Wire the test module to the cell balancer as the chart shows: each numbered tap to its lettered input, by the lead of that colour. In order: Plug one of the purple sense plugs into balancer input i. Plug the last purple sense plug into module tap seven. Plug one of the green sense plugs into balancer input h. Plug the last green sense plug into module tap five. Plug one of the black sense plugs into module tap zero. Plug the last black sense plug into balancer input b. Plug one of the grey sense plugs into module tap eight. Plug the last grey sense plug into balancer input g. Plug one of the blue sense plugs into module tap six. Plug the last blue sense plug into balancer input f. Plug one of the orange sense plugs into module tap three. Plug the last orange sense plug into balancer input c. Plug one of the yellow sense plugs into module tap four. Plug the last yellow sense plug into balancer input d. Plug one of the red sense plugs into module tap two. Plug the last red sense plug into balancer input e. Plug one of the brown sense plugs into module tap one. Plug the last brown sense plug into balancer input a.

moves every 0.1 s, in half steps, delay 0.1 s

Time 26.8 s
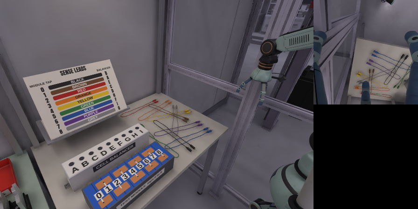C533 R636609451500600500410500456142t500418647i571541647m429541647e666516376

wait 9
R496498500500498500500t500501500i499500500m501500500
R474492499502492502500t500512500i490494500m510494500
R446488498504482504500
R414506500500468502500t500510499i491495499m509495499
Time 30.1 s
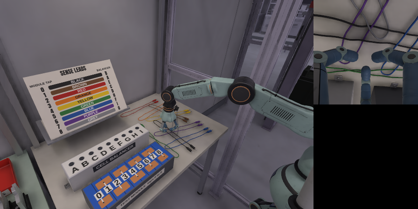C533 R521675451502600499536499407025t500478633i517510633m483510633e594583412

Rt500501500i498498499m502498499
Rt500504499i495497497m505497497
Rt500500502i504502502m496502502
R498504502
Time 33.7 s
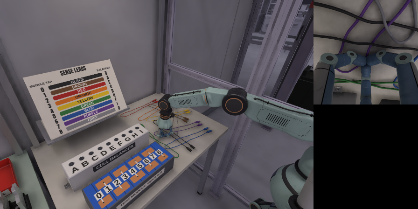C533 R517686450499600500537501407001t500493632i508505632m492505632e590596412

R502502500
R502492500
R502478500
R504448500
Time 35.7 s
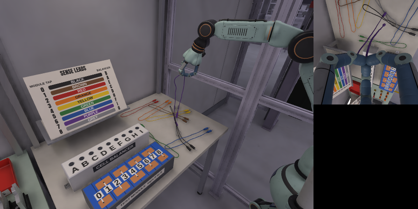C533 R540584463469593522522529407000t500493633i507505632m493505633e629533401

R525376511513504519500
R514398505513504517500
R506422504511502514500
R500458502
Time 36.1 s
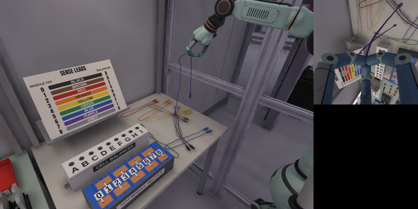C533 R544559465457585532514541410000t500493633i507505632m493505633e638527396

hold
hold
hold
hold
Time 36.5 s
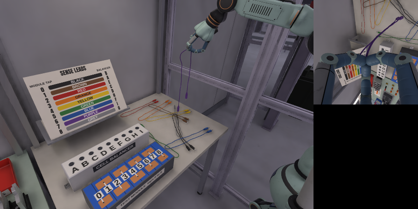C533 R544556465456584533513542410000t500493633i507505632m493505633e639526395

hold
hold
hold
hold
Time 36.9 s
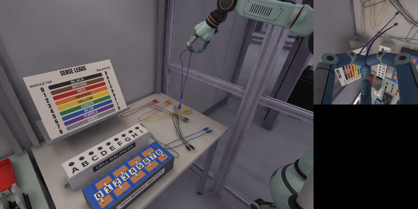C533 R544556465456584533513542410000t500493633i507505632m493505633e639526395

hold
hold
hold
hold
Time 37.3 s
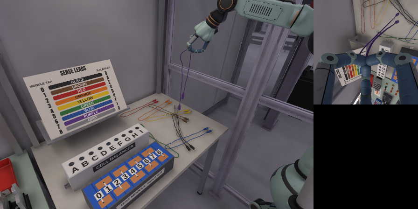C533 R544556465456584533513542410000t500493633i507505632m493505633e639526395

hold
hold
hold
hold
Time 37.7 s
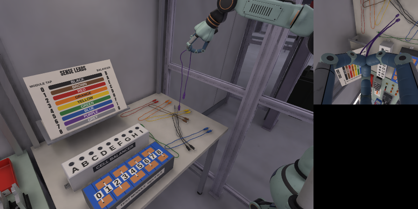C533 R544556465456584533513542410000t500493633i507505632m493505633e639526395

hold
hold
hold
hold
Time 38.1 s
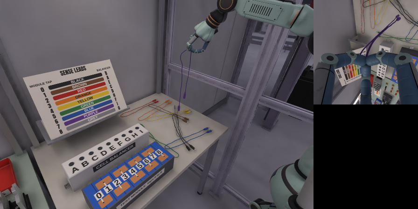C533 R544556465456584533513542410000t500493633i507505632m493505633e639526395

hold
hold
hold
hold
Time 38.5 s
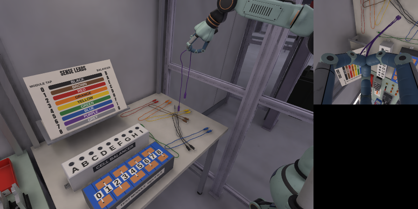C533 R544556465456584533513542410000t500493633i507505632m493505633e639526395

hold
hold
hold
hold
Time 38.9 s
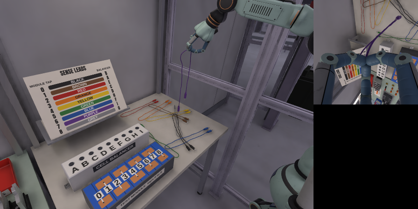C533 R544556465456584533513542410000t500493633i507505632m493505633e639526395

hold
hold
hold
R470502499502498504500
R436504501504494508500
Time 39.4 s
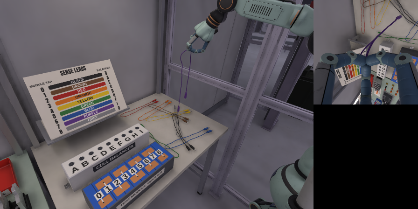C533 R544556465456584533513542410000t500493633i507505632m493505633e639526395

R406512502504492510500
R392522501505492512500
R390540501502492510500
R402554500500492506500
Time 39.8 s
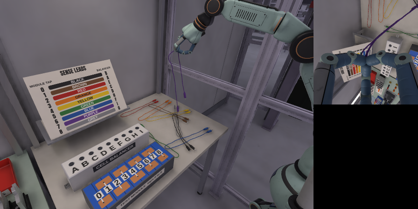C533 R525559465449580533515545412000t500493633i507505632m493505633e627534400

R422574501
R446584502498498498500
R472586499494498494500
R488584497494498490500
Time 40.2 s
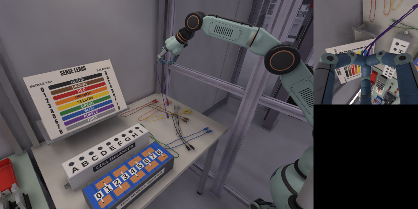C533 R508574466448580530518545412000t500493633i507505632m493505633e613546404

R503578488493498488500
R511576477491498486500
R517574471491498486500
R517576469491498486500
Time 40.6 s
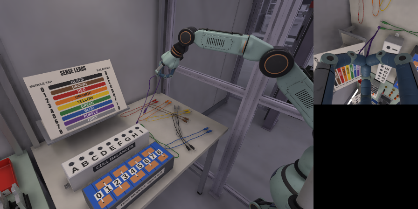C533 R508592463454586524523538410000t500493633i507505632m493505633e611548405

R515576473491498486500
R515578483491498486500
R526576501491502486500
R541572518491506486500
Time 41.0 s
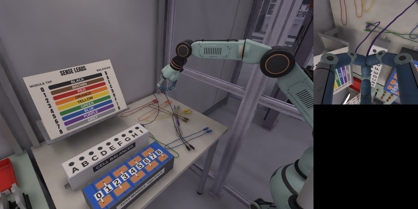C533 R511608457463591518528530409000t500493633i507505632m493505633e611548404

R551566526493508488500
R553564530493508488500
R555564530493508488500
R555564530493510488500
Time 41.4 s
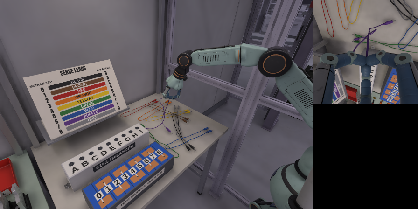C533 R522624462472595515525522406000t500493633i507505632m493505633e612550408

R555562530493510488500
R557564530493510488500
R559564529493510488500
R561566531494512490500
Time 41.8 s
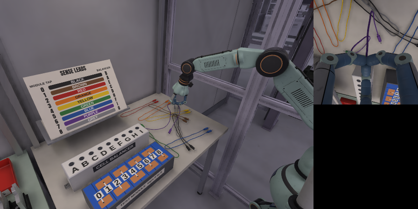C533 R534638468481597511520515403000t500493633i507505632m493505633e614551413

R559564531494512490500
R562566533494512490500
R563568531494512490500
R562564533494512492500
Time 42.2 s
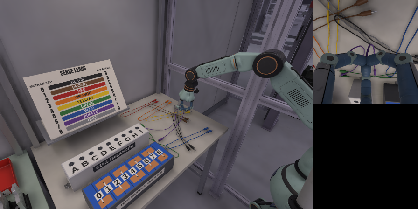C533 R548653475489599507512509401000t500493633i507505632m493505633e616555419

R564566533494512492500
R566566535494514492500
R566566533496514492500
R566564533496514492500
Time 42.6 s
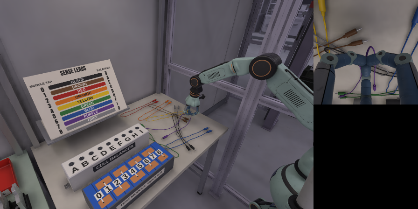C533 R562667482495600503502503400000t500493633i507505632m493505633e618561426

R555554528496512494500
R543540522498508496500
R525520511500504498500
hold
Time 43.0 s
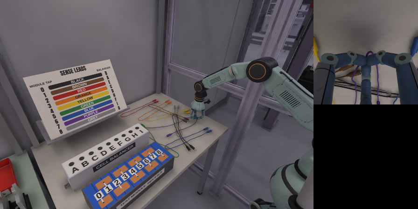C533 R575679488499600500494500400000t500493633i507505632m493505633e620567433

R500500500
hold
hold
Rt500496502i498498501m502498501
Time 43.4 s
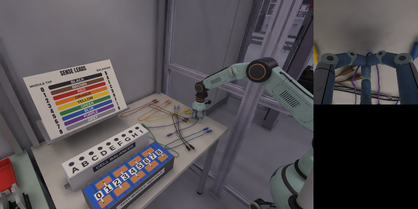C533 R576679488500600500493500400000t500493633i507505632m493505633e620567433

Ri505502503m495502503
Rt500496501i505503503m495502503
Rt500496501i505503503m495503503
Rt500496501i505503503m495503503
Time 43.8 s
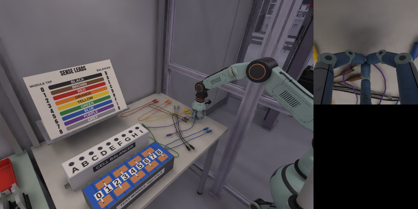C533 R576679488500600500493500400006t500490634i510506635m490506635e620567433

Rt500496501i505503503m495503503
Rt500496501i505503503m495503503
Rt500496501i505503503m495503503
Rt500496500i505503502m495503502
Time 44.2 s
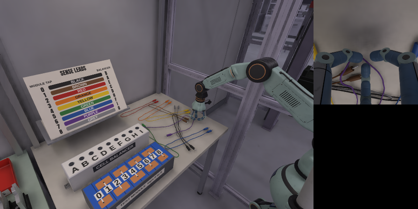C533 R576679488500600500493500400018t500485635i516509638m484509639e620567433

Rt500496500i505503502m495503502
Rt500496500i505503502m495503502
Rt500496500i505503502m495503502
R500498500t500496501i505503502m495503502
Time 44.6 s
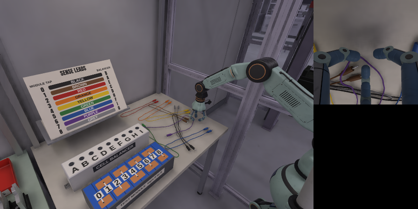C533 R576679488500600500493500400030t500480636i521512641m479512641e620567433

R500484500t500496502m496503502
R500466500t500497503i503502502m497502502
R500450500t500497503m497502501
R500438500t500497503i502501501m497501501
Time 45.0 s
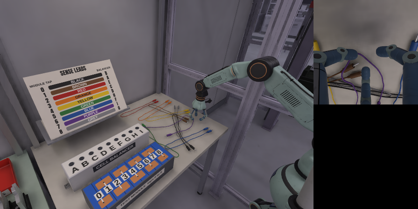C533 R576676488500600500493500400041t500475638i526515643m474515644e621565432

R500434500t500497503i502501501m498501501
R500434500t500497503i502501501
R500434500t500497503m499501501
R500436500t500497503i501501501m499501501
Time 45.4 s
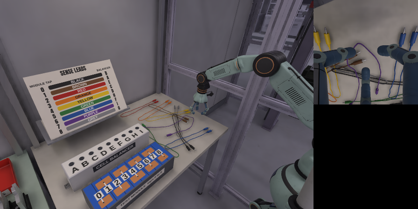C533 R576662488500600501493501400047t500471642i528516644m471517645e624558429

R500448500t500496502i501501501m499501501
R500462500t500496502i501501501m499501501
R500480500t500496502i501501501
hold
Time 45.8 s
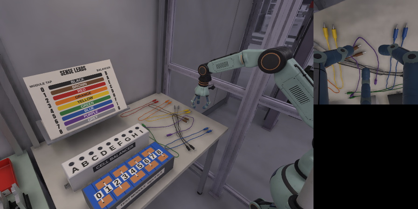C533 R576650488500600501493501400053t500467645i530517646m470518646e626553426

Rt500499501i501500501
hold
hold
B502503503
B506509508
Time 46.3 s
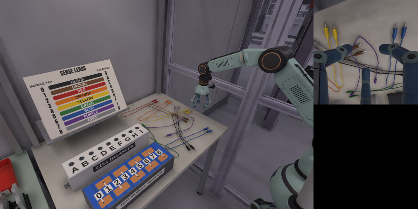C533 R576650488500600500493500400056t500464647i531518647m469518647e626553426

R496500500 B511515514
B515520520
B519525525
B521529528
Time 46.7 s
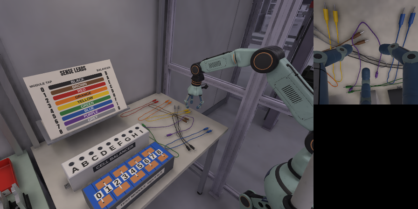C533 R561649485500600500498500400056t500464647i531518647m469518647e617553425

B523533531
B525536533
B526537534
B526536534
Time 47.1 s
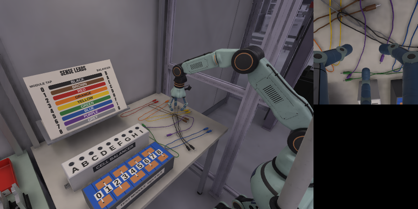C533 R533649477500600500508500400056t500464647i531518647m469518647e595553423

B524534533
B523532531
B520528527
B518524523
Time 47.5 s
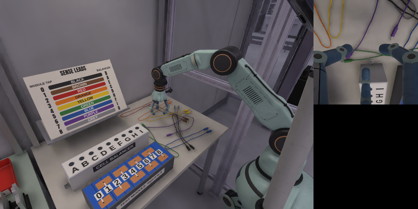C533 R506650466500600500518500402056t500464647i531518647m469518647e572553418

B514520519
B510514514
B506508508
hold
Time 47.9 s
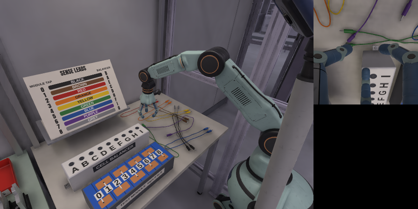C533 R491650458500600500523500403056t500464647i531518647m469518647e558553414

hold
hold
hold
hold
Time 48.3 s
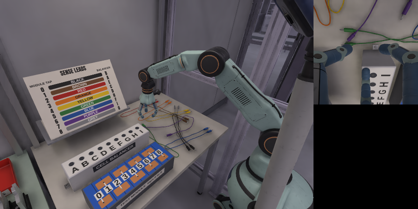C533 R491649458500600500523500403056t500464647i531518647m469518647e557553413

hold
hold
R502492500
R502486502500500502500
R504490508502502502500
